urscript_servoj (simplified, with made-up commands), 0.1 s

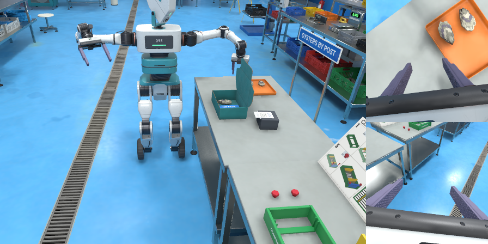R joints 107 89 -79 108 -73 62 -8, 515 -371 379, 71 40 -57, 49 -87 0, 128. L joints 83 119 -86 109 -98 101 144, 140 624 135, -28 13 -95, 44 90 0, 82. Torso joints 357. Base. Camera 2205 -39 972, -85 9 -52, 10 100 2
right: servoj([1.8672, 1.5520, -1.3857, 1.8779, -1.2743, 1.0765, -0.1470])
right: rq_move(0)
left: servoj([1.4424, 2.0727, -1.5070, 1.9093, -1.7066, 1.7609, 2.5123])
left: rq_move(91)
set_torso([0.357])
set_base([0.000, 0.000, 0.0000])

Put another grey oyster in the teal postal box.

right: servoj([1.8683, 1.5510, -1.3851, 1.8776, -1.2751, 1.0783, -0.1455])
left: servoj([1.3992, 2.0180, -1.5305, 1.6573, -1.7243, 1.7523, 2.4697])
